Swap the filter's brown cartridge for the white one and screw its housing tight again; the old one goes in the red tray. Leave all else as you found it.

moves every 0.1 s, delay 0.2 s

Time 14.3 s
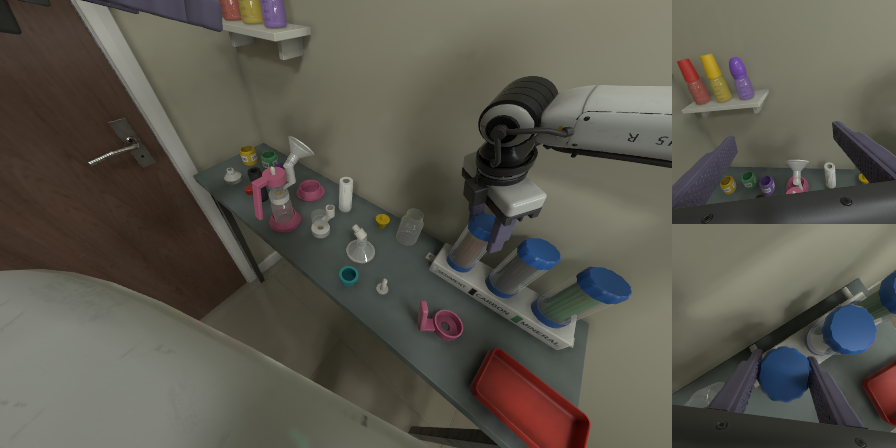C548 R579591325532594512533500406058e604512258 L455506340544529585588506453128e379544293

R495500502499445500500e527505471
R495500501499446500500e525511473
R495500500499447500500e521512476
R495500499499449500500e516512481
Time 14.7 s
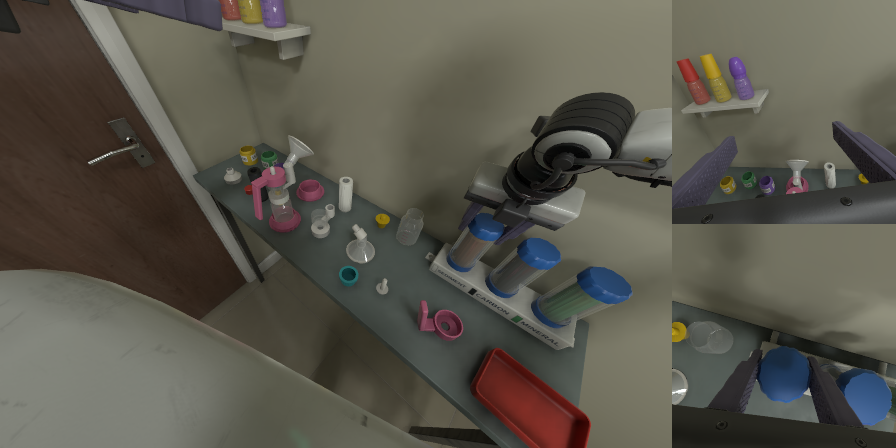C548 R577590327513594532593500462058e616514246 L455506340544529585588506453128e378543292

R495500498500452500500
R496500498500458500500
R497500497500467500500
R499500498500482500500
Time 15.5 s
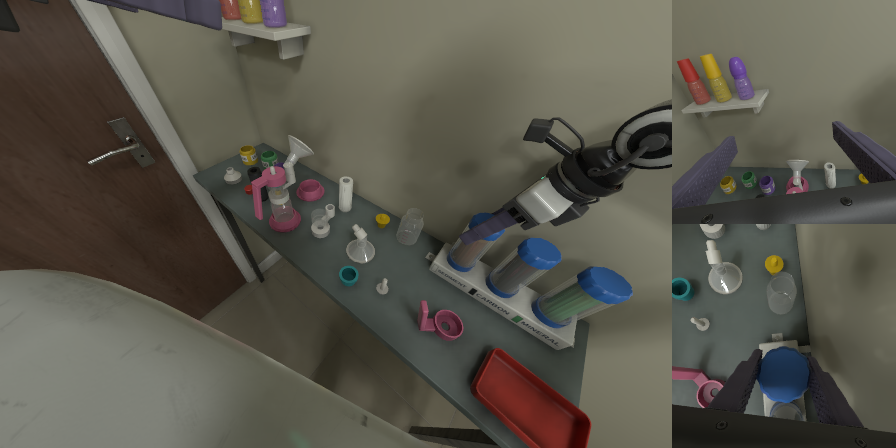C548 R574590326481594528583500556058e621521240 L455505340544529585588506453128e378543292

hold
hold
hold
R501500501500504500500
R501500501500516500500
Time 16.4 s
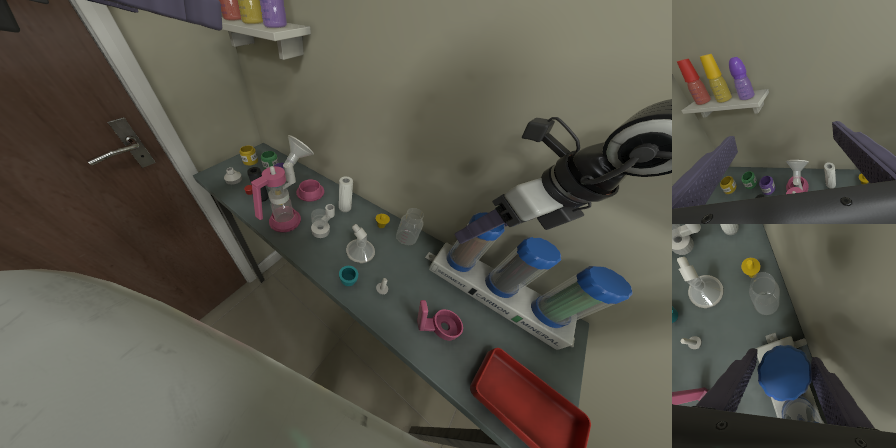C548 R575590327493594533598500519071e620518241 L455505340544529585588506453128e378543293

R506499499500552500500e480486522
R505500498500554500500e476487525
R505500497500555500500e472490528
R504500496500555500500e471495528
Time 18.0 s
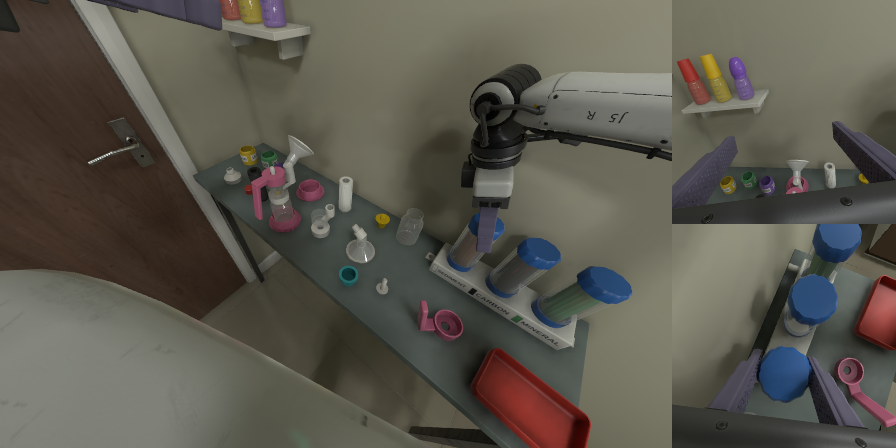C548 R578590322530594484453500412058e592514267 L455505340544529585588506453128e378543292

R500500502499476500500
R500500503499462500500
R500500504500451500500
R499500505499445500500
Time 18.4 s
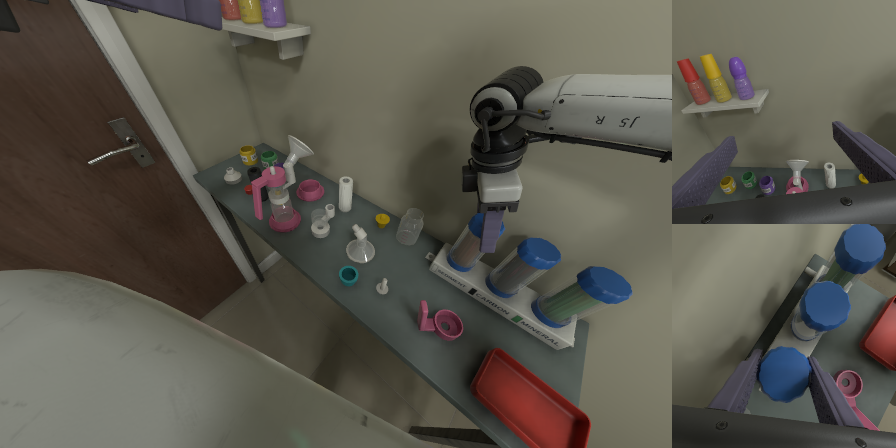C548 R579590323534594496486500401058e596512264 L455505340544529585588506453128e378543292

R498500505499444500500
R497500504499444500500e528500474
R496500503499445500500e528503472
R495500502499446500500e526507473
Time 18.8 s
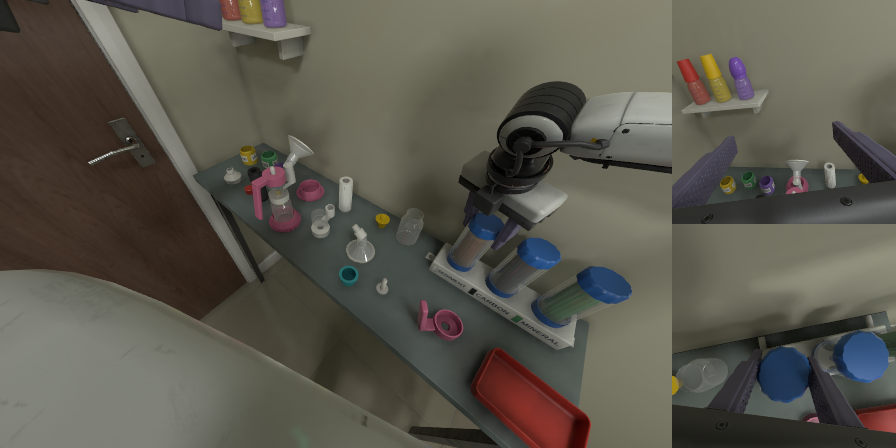C548 R578590326526594523565500424058e608511254 L455505340544529585588506453128e378543293

R494500501499446500500e523511475
R494500500499448500500e519513479
R495500499500451500500e515514483
R495499498500454500500
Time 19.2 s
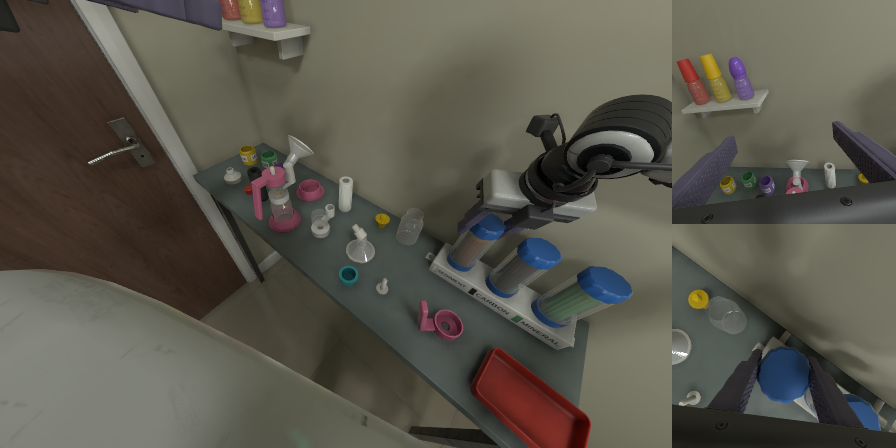C548 R576590327501594534600500496058e618515243 L455505340544529585588506453128e378543292

R496499498500460500500
R497499498500470500513
R498499499500485500500
hold
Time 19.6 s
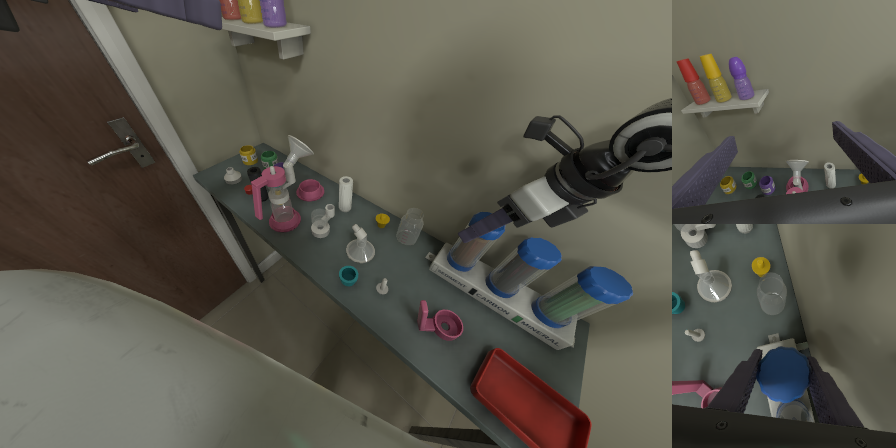C548 R574590326481594529584500554058e621521240 L455505340544529585588506453128e378543292

R500500499
hold
hold
R501500501500506500500
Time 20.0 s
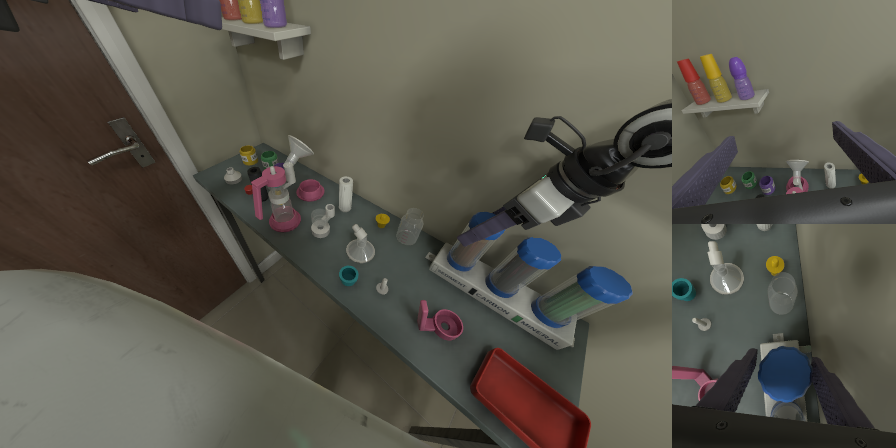C548 R574590326480594528583500556071e621521240 L455505340544529585588506453128e378543292

R502500501500519500500
R503500501500531500500
R504500501500541499500
R504500501500547500500e487482513
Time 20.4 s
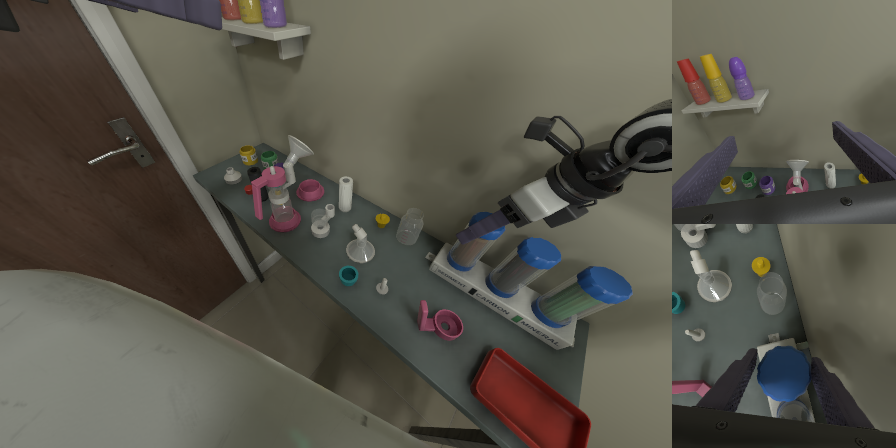C548 R575590326489594532595500532071e621519240 L455505340544529585588506453128e378543292

R505500500500550500500e483482518
R505500499500552500500e479486523
R505500498500554500500e475489526
R505500497500556500500e472492528
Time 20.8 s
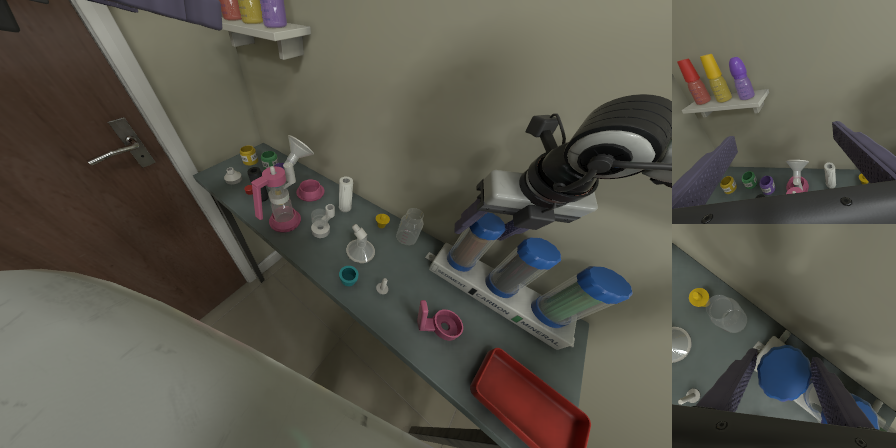C548 R577590326514594531591500459071e613512248 L455505340543529585588506453128e378543293

R503499496500556500500e471495527
R502500495500555500500e471499526
R502500494500555500500e473503523
R500500494500555500500e476506520
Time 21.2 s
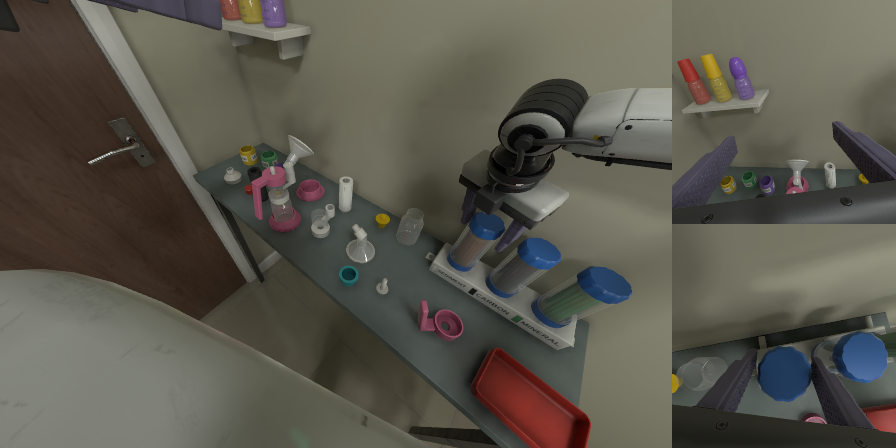C548 R579590325533594510529500404071e601510260 L455505340543529585588506453128e378543292

R499501495500547500500
R499501497500536500460
R500500498500521500460
R500500499501507499460
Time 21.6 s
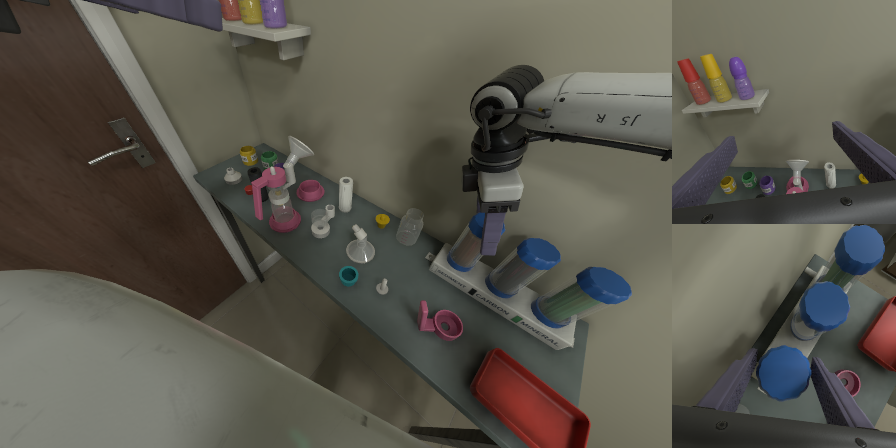C548 R578590322531594485459499409071e592513267 L455506340543529585588506453128e378544293

R500500500501500499460
R500500500501499500490
R500500500501499500490
R500500500500499499490
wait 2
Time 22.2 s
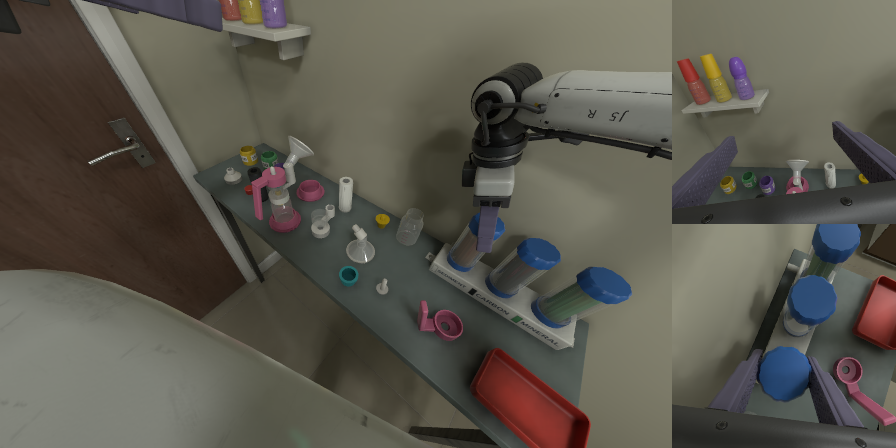C548 R578590322530594484453499412058e592513267 L455506340544529585588506453128e378544293

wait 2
R500500501501486500500
R501499503501470500500
R501499504501457500500
R500499505501449500500
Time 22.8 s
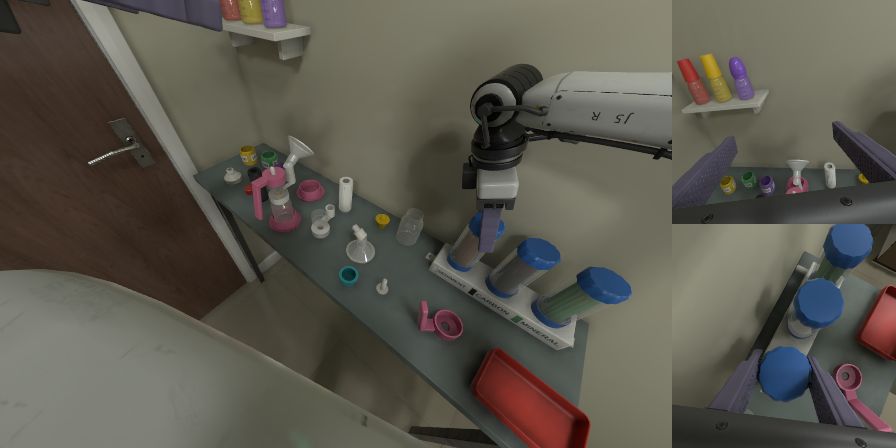C548 R579590323533594491474500403058e594512265 L455506340544529585588506453128e378544292

R499499505501446500500
R498499505500445500500
R496499504500444500500e528500473
R495499503500445501500e528503471
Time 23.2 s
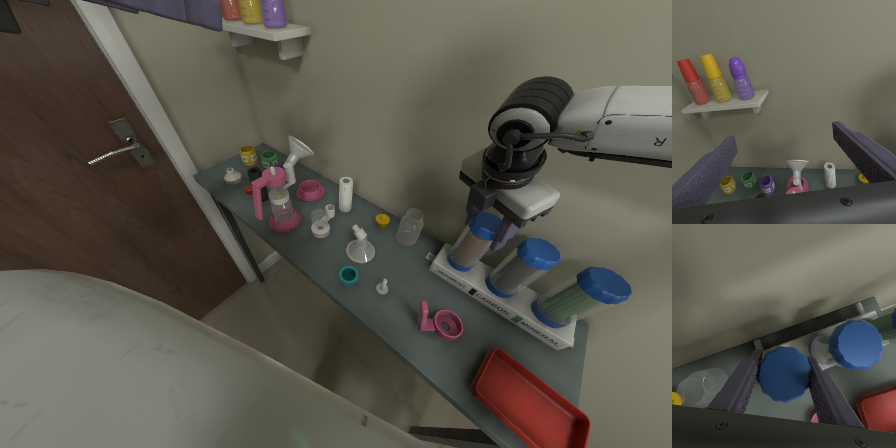C548 R578590325529594518553499415058e605511256 L455506340544529585588506453128e379544293

R495499502500446501500e527508471
R494499501500447501500
R494499500500449501500
R494499499500451501500
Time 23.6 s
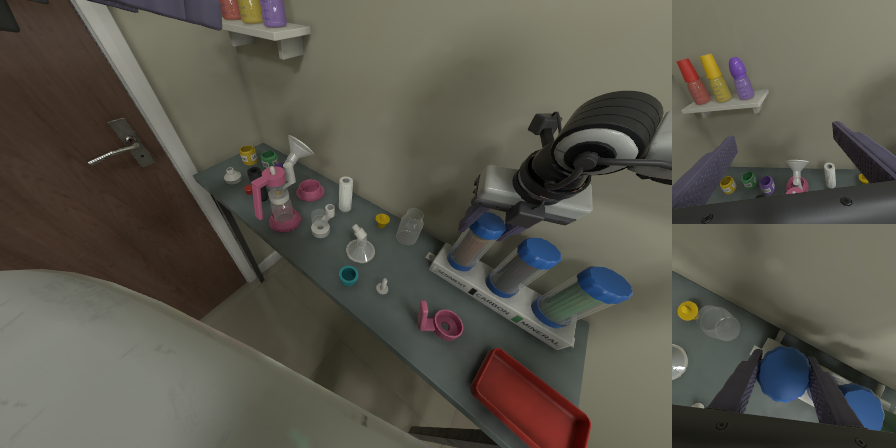C548 R576589327506594534598500483058e616513244 L455505340544529585588506453128e378543292

R495499498500456501500
R496499498500462501513
R497499498500474501500
hold
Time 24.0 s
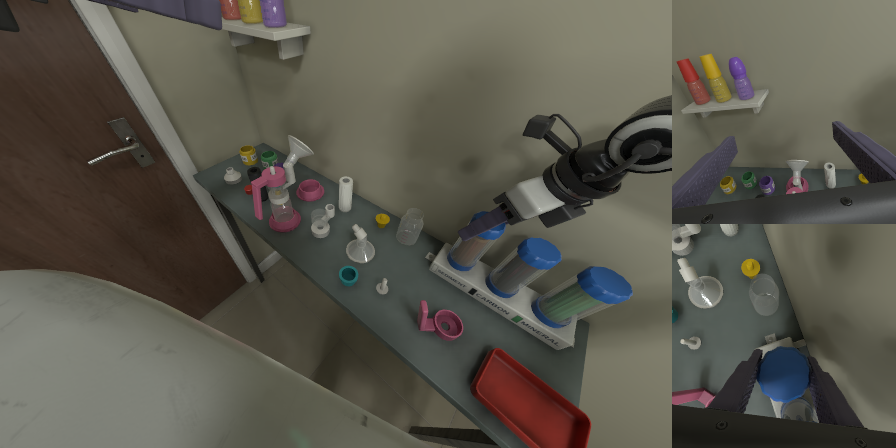C548 R574589326484594530588500548058e621520240 L455505340544529585588506453128e378543292

hold
R500501500500500500500
R501501501500509500500
R502500501500523500500e497489501
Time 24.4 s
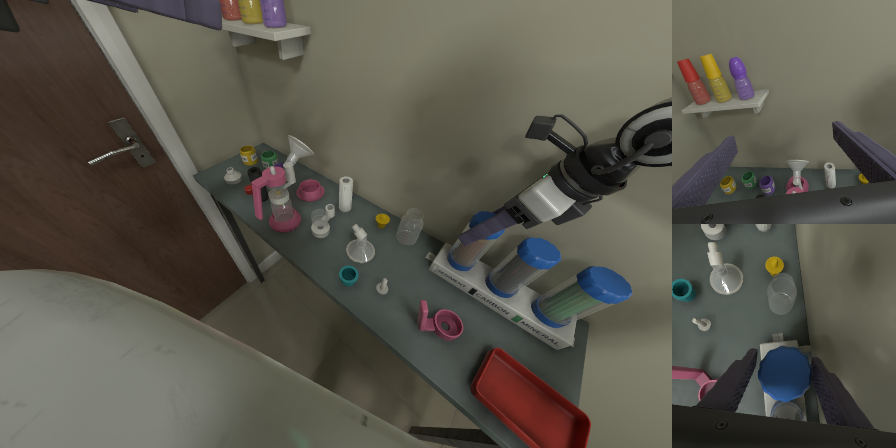C548 R574589326481594528583500556071e621521240 L455505340544529585588506453128e378543292

R503499502500535500500
R504500501500543500500
R505501500500548500500
R505500499500551500500
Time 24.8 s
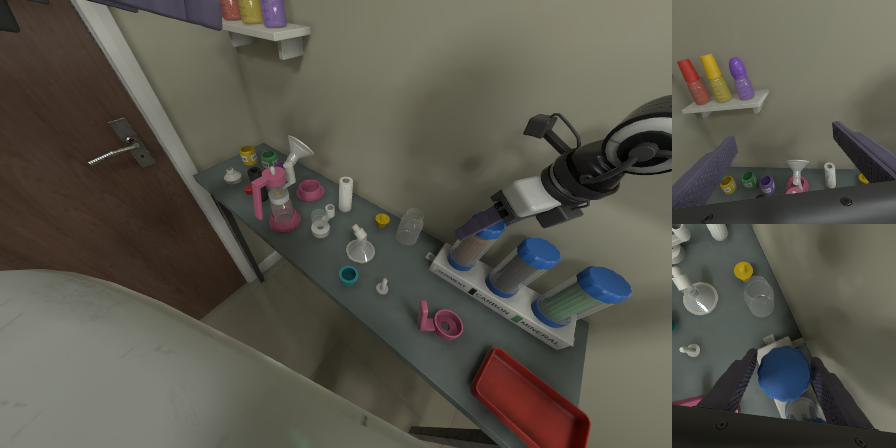C548 R575589327496594534599500511071e619516241 L455505340544529585588506453128e378543293

R505499499500553500500e476484525
R505500498500555500500e472485527
R504500496500556500500
R504500495500556500500
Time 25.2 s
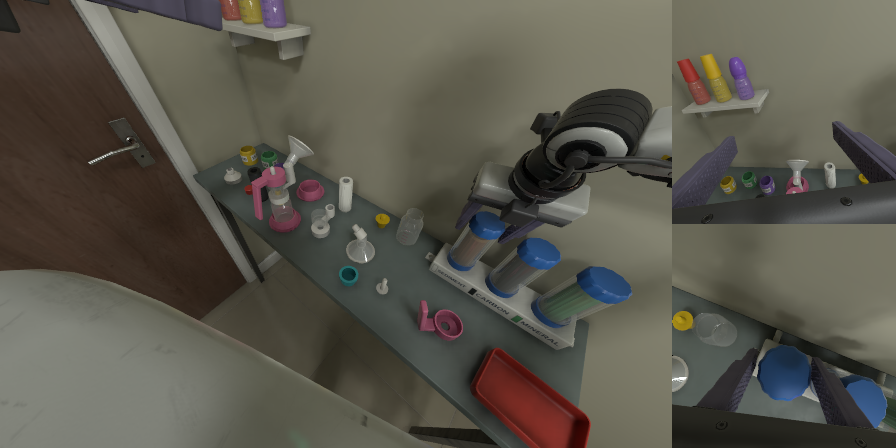C548 R578589326522594526576500436071e609510251 L455506340543529585588506453128e378543292

R503500495500555500500
R501501495500555500500
R499500495500553500500
R499500495500544500500
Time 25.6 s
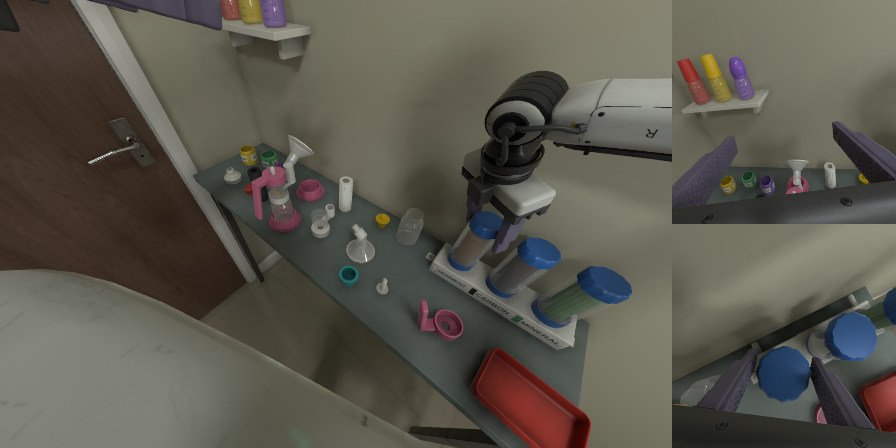C548 R579589324534594500501500400071e597510263 L455505340543529585588506453128e378543292

R499500497500532500460
R499500498500516500460
R500500499501504500460
R500500500501500499460
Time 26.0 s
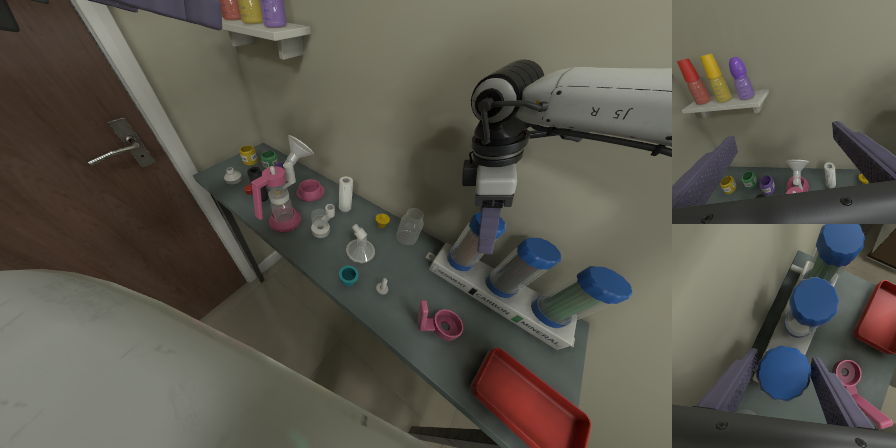C548 R578589322530594483453499412063e592513267 L455505340543529585588506453128e378543292

R500500500500499500490
R500500500500499500490
R500500500500495500490
R501499501500483500500
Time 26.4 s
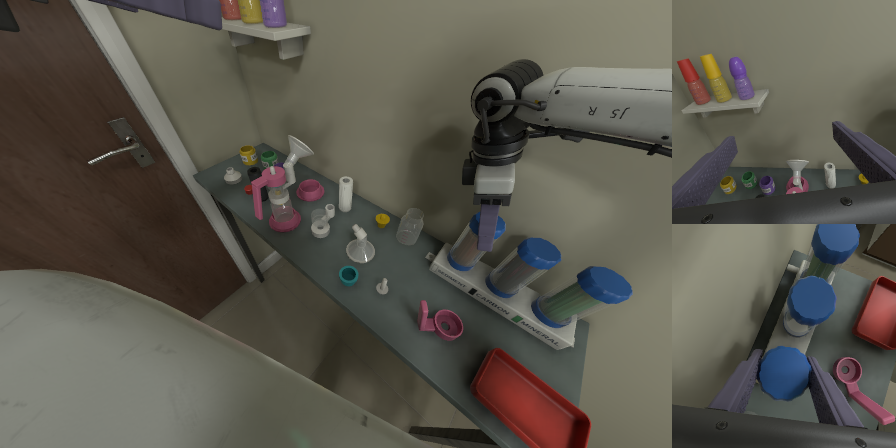C548 R578589322530594484453500412058e592513267 L455505340544529585588506453128e378543292

R501499502500468500500e511490490
R501498504500456500500
R500497505500448500500
R499497505500445500500
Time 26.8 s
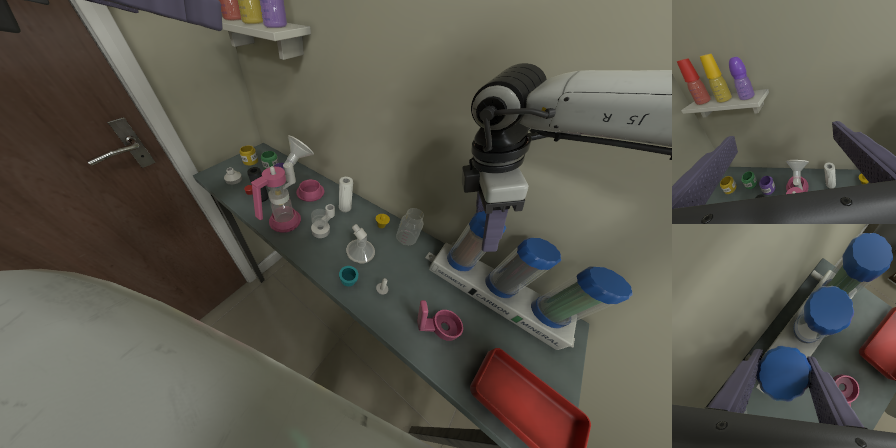C548 R579589323534594498496500400058e596510263 L455506340544529585588506453128e379544292

R498496505500444501500
R497496504500445501500
R496495503500445500500e528505471
R495494502500446501500e525506472
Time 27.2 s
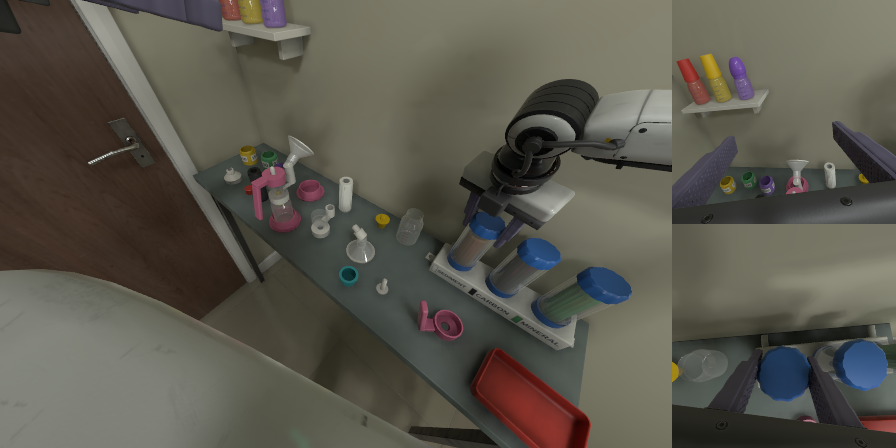C548 R578589326524594525573500431058e609510252 L455506340544529585588506453128e378544292

R494494501500448501500e521510476
R494494500500450500500e518512479
R495494499500451500500e514514484
R496497499500457501500e509514491
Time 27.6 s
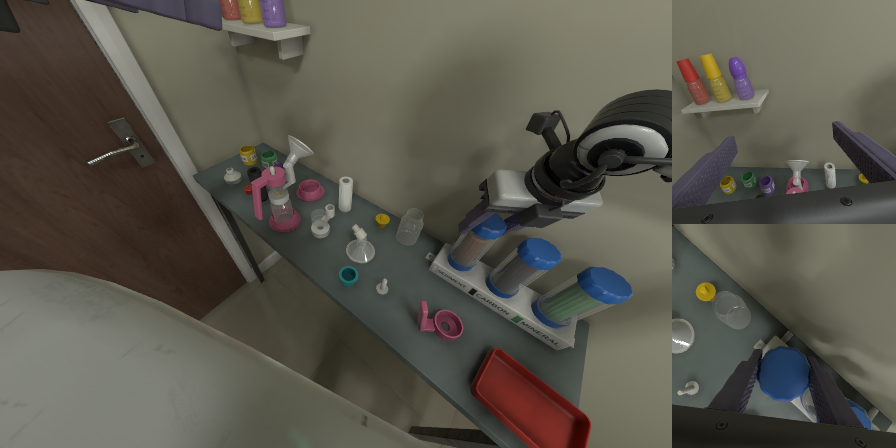C548 R575588326499594534600499505058e618515242 L455505340544529585588506453128e378543292

R497500500500464501500
R498499500500477500500
R499498499
hold
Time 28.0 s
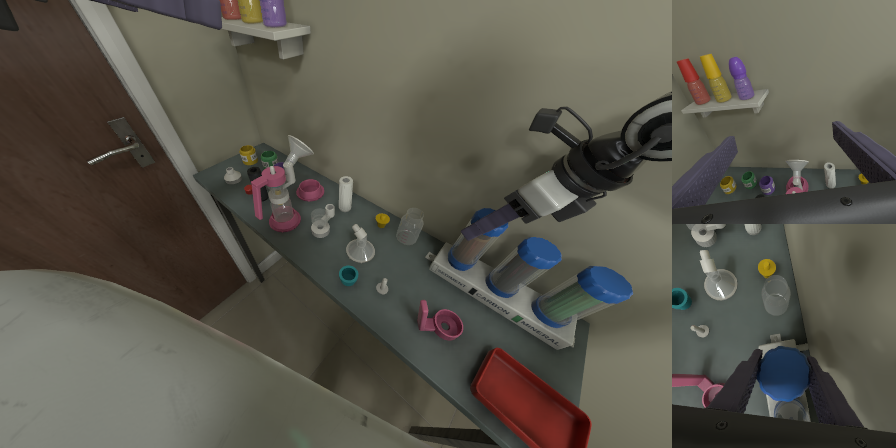C548 R574587326481594528583501555058e621519240 L455505340544529585588506453128e378543292

hold
hold
R500490500 L514506499500507499460
R500480500 L529512498499514498460
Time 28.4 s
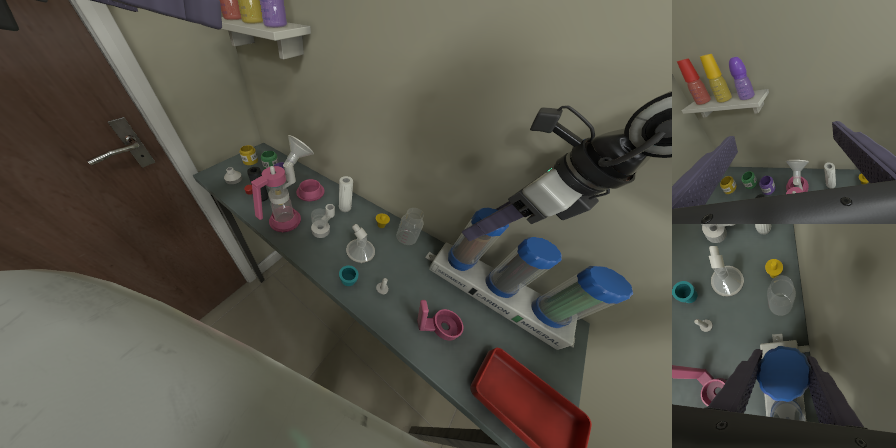C548 R574587326481594528583500556058e621519240 L455505340544529585588506453128e378543292

R500472501 L539517497499518497460
R500467500 L545520495499521496500
R500463500 L549522491497523495460
R500461500 L550524487495524495471
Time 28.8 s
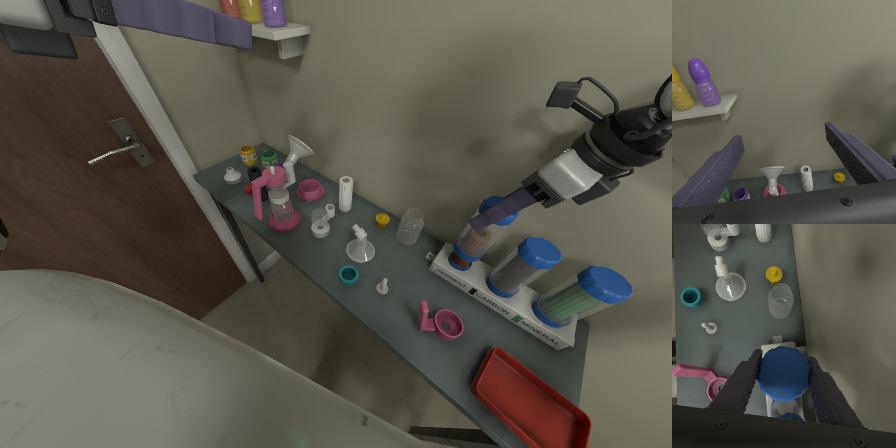C548 R574575326481594528583500556058e620515239 L472512339565528570573502432089e384554297

R501460499 L549525484494522495500
R503462496e496482496 L548526481493520496500
R512468487 L546528480492516499500
R523476477 L544529480492512502500
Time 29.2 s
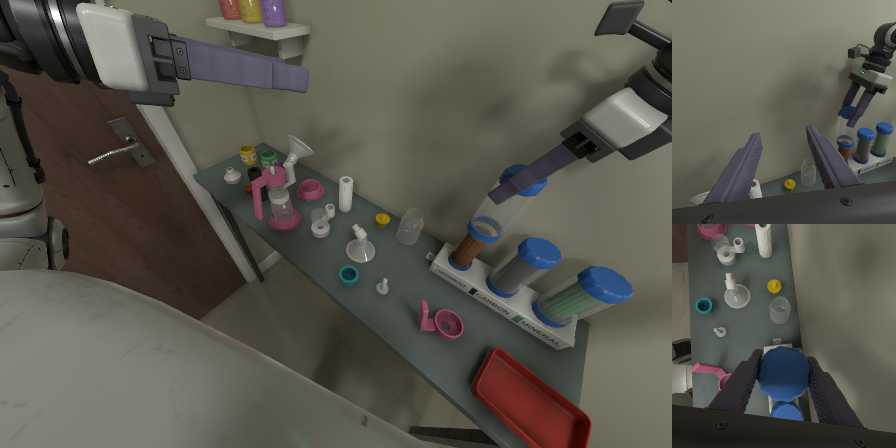C548 R575558325481594528583500556058e618508238 L494524332587528542546490412060e391566299

R530488469 L543529481493508505500e516492521
R532496467 L542530483493504508500e528492530
R530500470 L541532485494500511500e542492536
R526500474 L540533486495497513500
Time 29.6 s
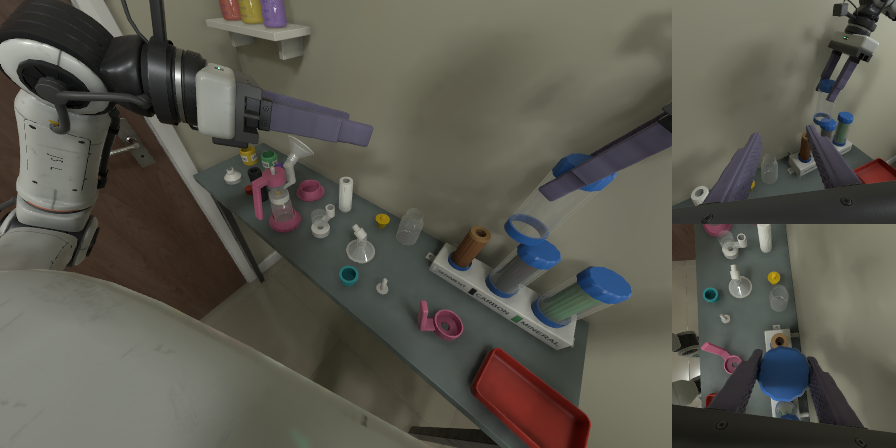C548 R588551311481594529583500556058e624509225 L516539323588540526535482408060e399564308

R520500479 L539534488497494515500
R515500484 L538534489499492516500
R509500491 L538534490500492515500
L538534491500493513500
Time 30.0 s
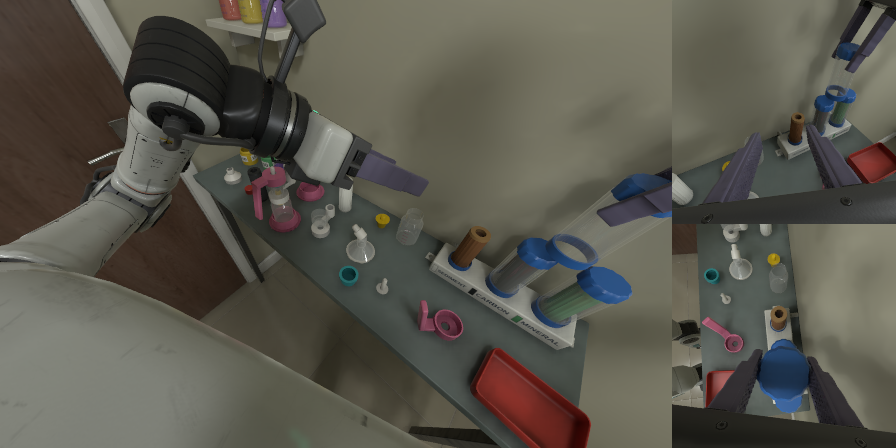C548 R596551303481594529583500556058e627512215 L531552317576557530545486412060e427560323

L538533493501494510500
L539533495502495507500
L540532497503497505500
L538531499503498503500
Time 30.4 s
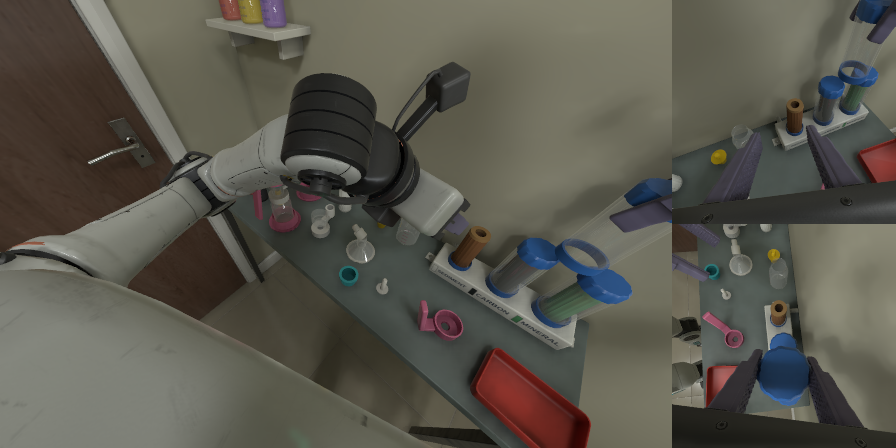C548 R597551302481594528583500556058e628512215 L551569313562568538554497416060e453559325

L532529506
L525526512501500499500
L519521513
L514517511
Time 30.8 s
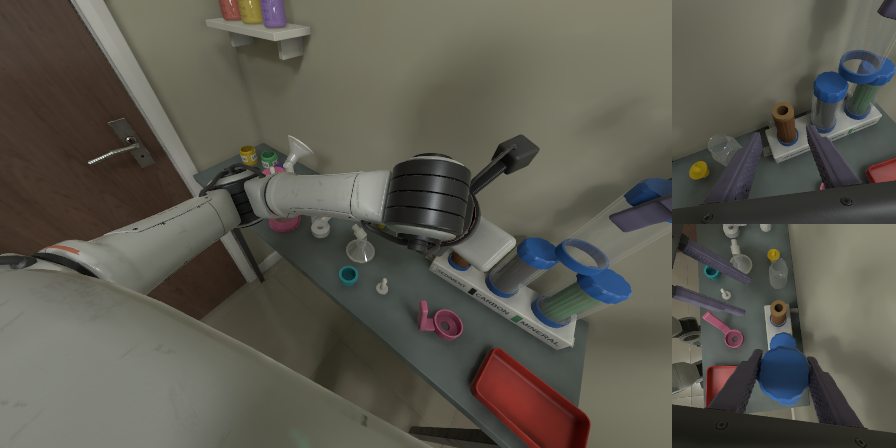C548 R597551302481594528583500556058e628512215 L564580315560569541556500417060e462563322

L508509507
hold
hold
hold
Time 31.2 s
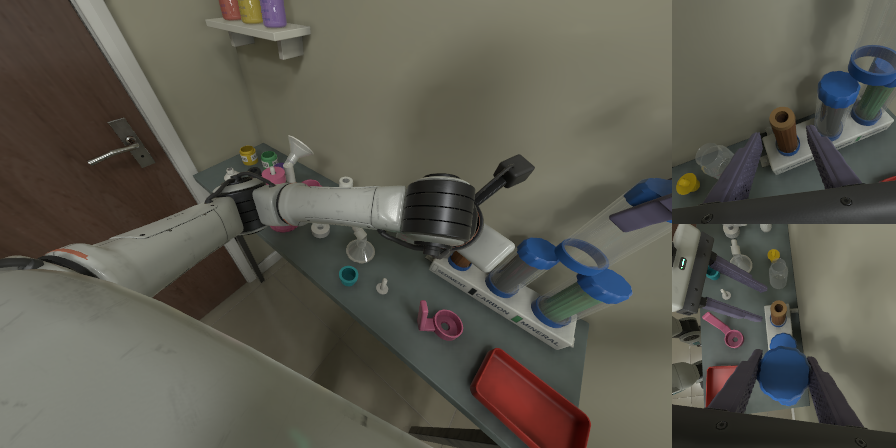C548 R597551302481594528583500556058e628512215 L568585318561568540555500417060e463565321

hold
L506507504
L513515509
L517519511
L518519512
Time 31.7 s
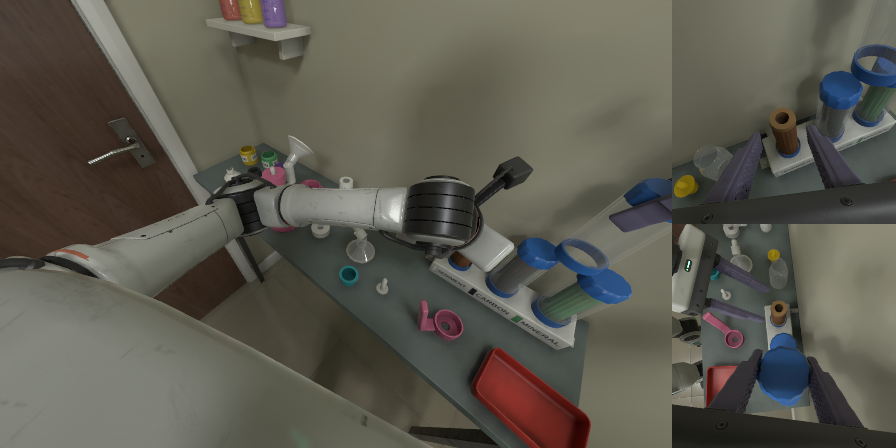C548 R597551302481594528583500556058e628512215 L571588320561568540556500417060e464566320

L517519512
L516518511
L513515509
L510512507
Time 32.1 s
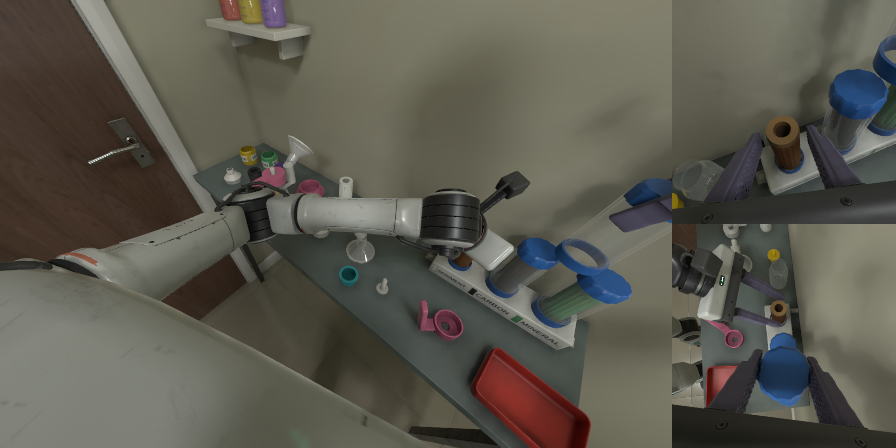C548 R597551302481594528583500556058e628512215 L578597325561568540555500417060e467569318

L506507504
hold
hold
L500499500500500500460
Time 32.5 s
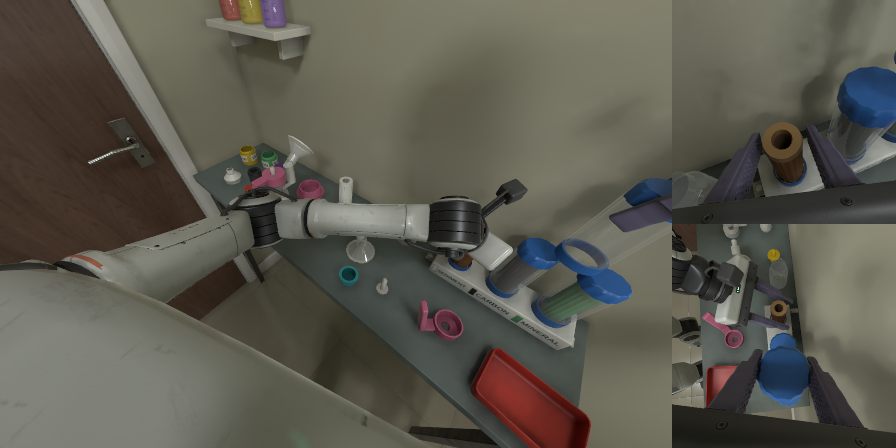C548 R597551302481594528583500556058e628512215 L581600327561568540555500417060e468570317

L500499500500500500460
L500499500500500500460
hold
L500500500500500500460
hold
